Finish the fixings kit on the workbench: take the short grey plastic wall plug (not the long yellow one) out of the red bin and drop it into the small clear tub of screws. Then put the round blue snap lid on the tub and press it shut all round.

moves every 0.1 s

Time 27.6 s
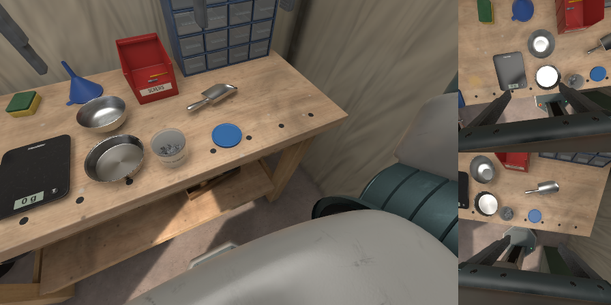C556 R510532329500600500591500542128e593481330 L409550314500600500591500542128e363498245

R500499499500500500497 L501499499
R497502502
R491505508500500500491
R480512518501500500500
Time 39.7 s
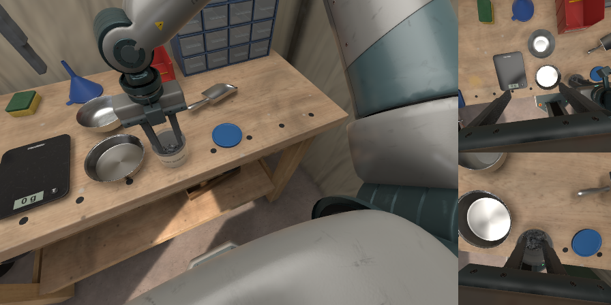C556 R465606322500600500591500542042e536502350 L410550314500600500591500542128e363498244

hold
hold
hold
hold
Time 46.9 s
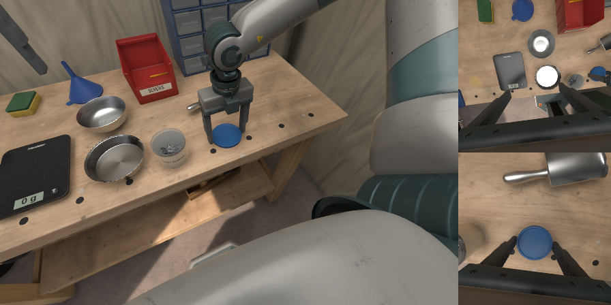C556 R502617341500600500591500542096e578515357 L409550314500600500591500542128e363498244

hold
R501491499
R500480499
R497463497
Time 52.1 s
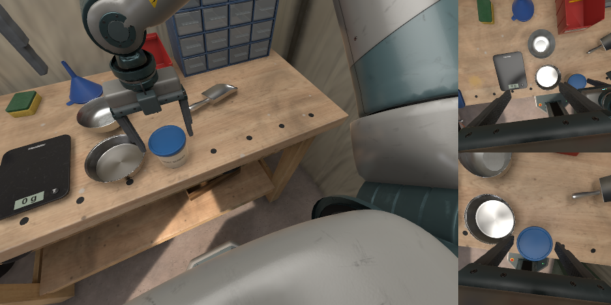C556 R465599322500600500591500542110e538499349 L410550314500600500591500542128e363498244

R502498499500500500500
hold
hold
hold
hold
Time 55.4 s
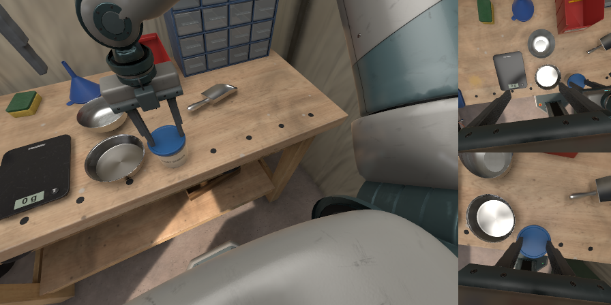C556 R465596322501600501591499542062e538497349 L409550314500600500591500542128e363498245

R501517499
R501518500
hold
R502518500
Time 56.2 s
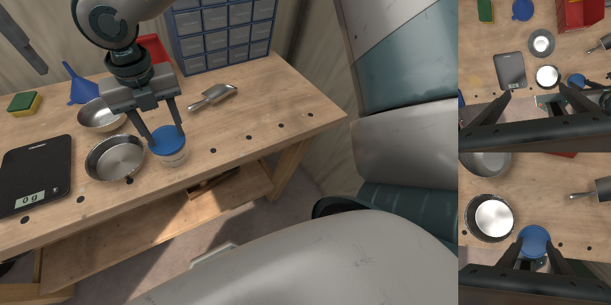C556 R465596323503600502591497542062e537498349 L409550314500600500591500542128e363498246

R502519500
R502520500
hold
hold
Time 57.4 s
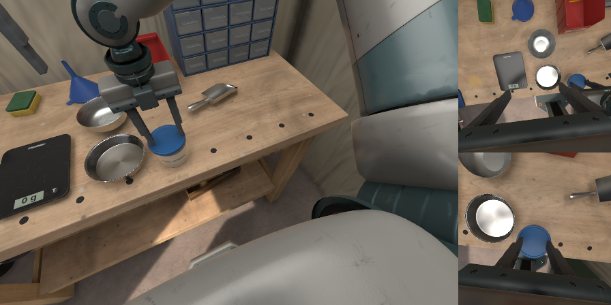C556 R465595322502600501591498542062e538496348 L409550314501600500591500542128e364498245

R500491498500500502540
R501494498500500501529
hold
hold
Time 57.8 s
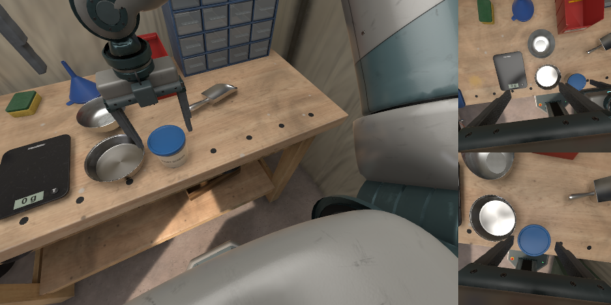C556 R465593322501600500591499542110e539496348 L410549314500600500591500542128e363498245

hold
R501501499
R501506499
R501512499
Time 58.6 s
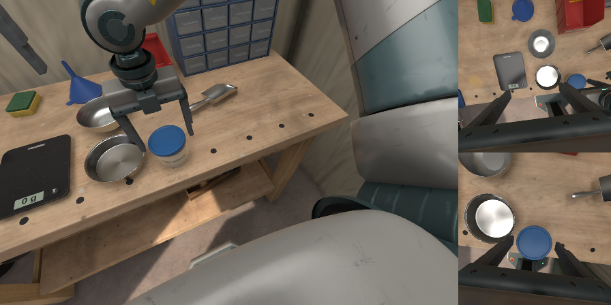C556 R465598322501600500591499542110e538498349 L410550314500600500591500542128e363498244

R506501501
R506500501
R505500501
R504500501
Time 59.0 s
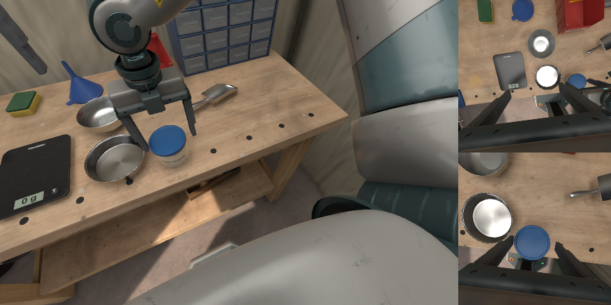C556 R467599322500600500591500542110e540499350 L410550314500600500591500542128e363498245

hold
hold
hold
hold
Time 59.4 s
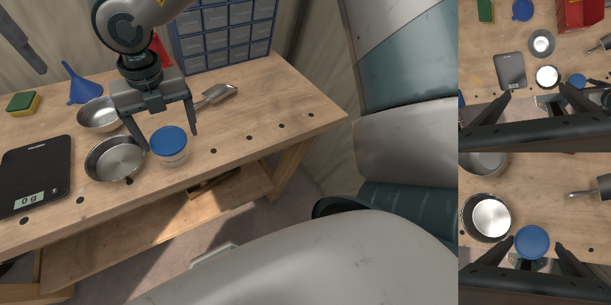C556 R467599323500600500591500542111e540499350 L410550314500600500591500542128e363498245

hold
hold
hold
hold
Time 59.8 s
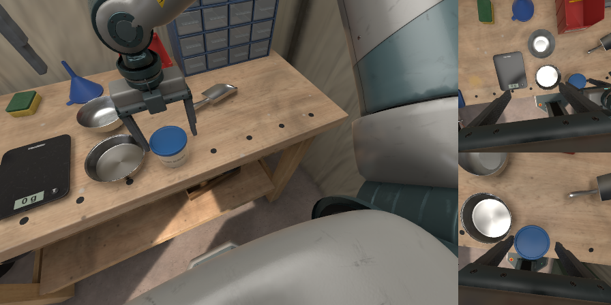C556 R467599323500600500591500542111e540499350 L410550314500600500591500542128e363498245

hold
hold
hold
hold
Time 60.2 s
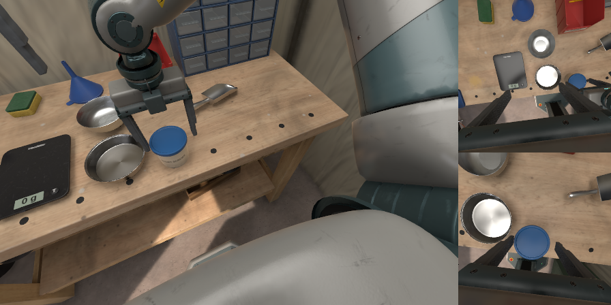C556 R467599323500600500591500542111e540499350 L410550314500600500591500542128e363498245

hold
R499490498e500494497
R496481497e499491494
R496480497e500491494
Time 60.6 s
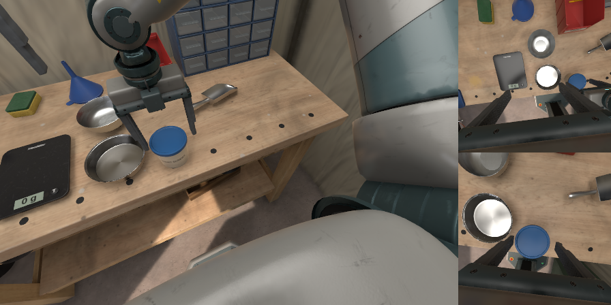C556 R466597322500600500591500542110e540497349 L410550314500600500591500542128e363498244

R498487497e500495497
R500494498
hold
hold
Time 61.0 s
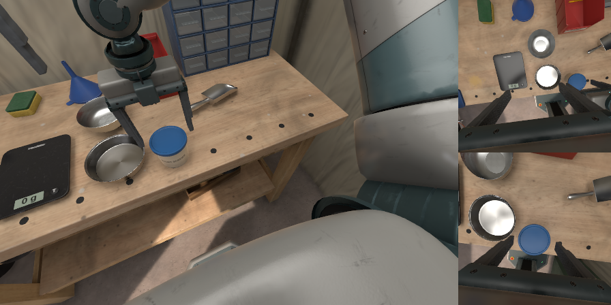C556 R466593322501600500591499542110e540496348 L410550314500600500591500542128e363498245

R501499499500500501460
R501499499500500501460
R501499499500500500468
R501500500500500500500
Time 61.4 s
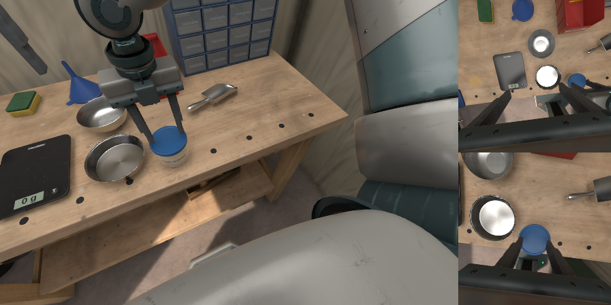C556 R466593322500600500591500542062e541496348 L410550314500600500591500542128e363498245

hold
R501505500
R501510499
R501514499
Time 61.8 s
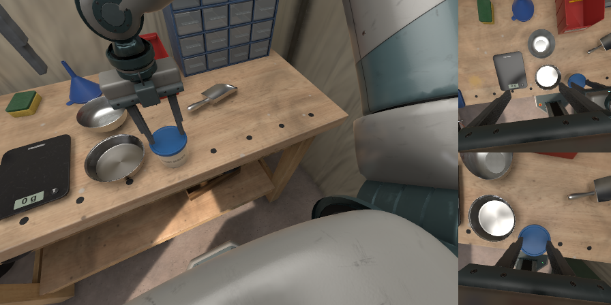C556 R465595322500600500591500542062e540496348 L410550314500600500591500542128e363498245

R501514499
R501512499
R502511500
R502512500
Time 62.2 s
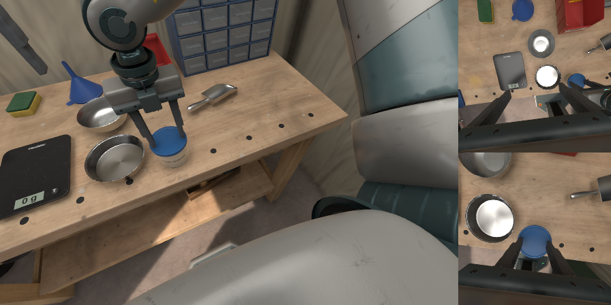C556 R465597322500600500591500542062e539498349 L410550314500600500591500542128e363498245

R502514500
hold
hold
hold
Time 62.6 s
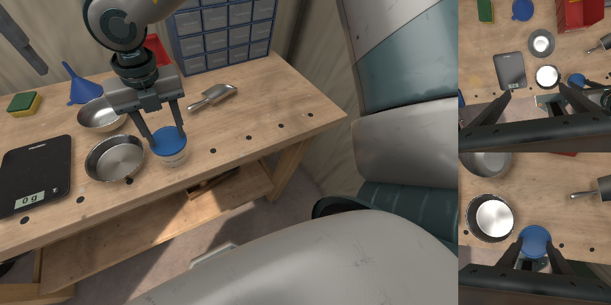C556 R465597322500600500591500542062e539498350 L409550314500600500591500542128e363498245

R502508500
R502500499500500500505e500499499
R502486499e504492496
R502469499500500500533e509485492
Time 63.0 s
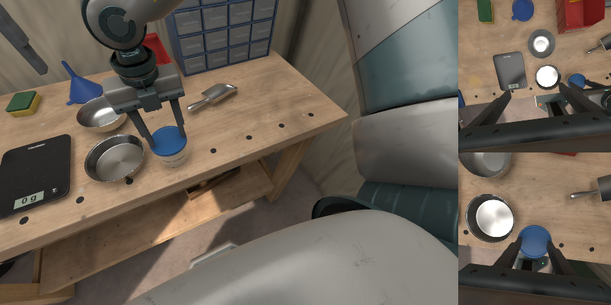C556 R465597322500600500591500542067e539497349 L409550314500600500591500542128e363498245

R501449498e513478488
R502440497500500500525e515476487
R502439498e514477486
R502444499500500500507e512481487
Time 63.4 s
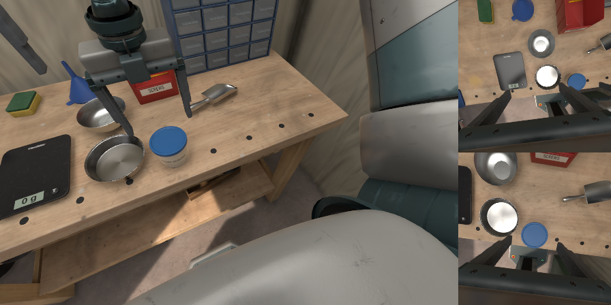C556 R465579322500600500591500542120e544490345 L410550314500600500591500542128e363498245

R501456500e509486490
R501469500
R501483499
R501492499
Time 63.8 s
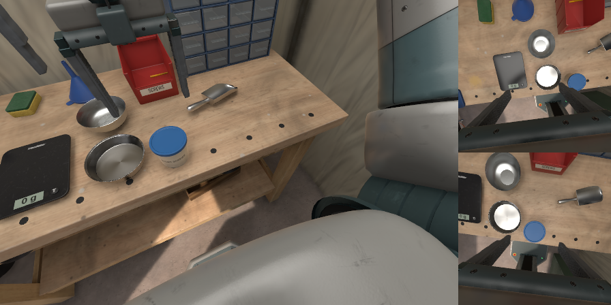C556 R465567322500600500591500542127e547485341 L410550314500600500591500542128e363498245

hold
hold
hold
hold
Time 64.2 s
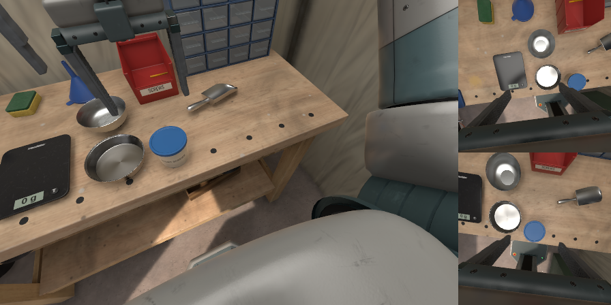C556 R465567322500600500591500542127e547485341 L410550314500600500591500542128e363498245

hold
hold
hold
hold
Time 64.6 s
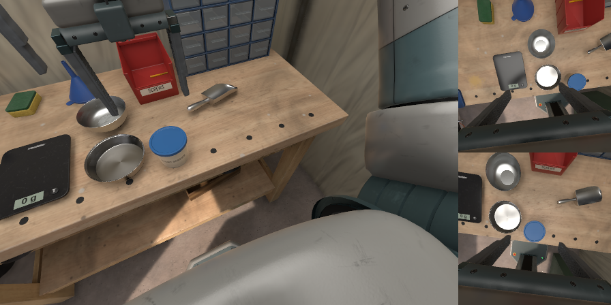C556 R465567322500600500591500542127e547485341 L410550314500600500591500542128e363498245

hold
hold
hold
hold
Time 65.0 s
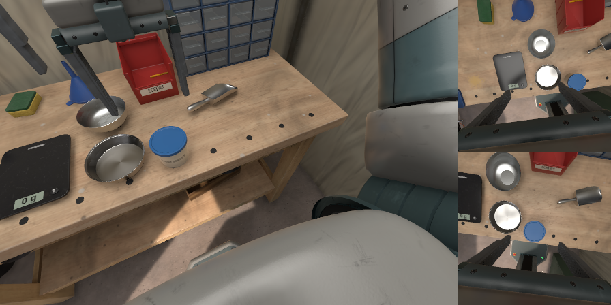C556 R465567322500600500591500542127e547485341 L410550314500600500591500542128e363498245

done
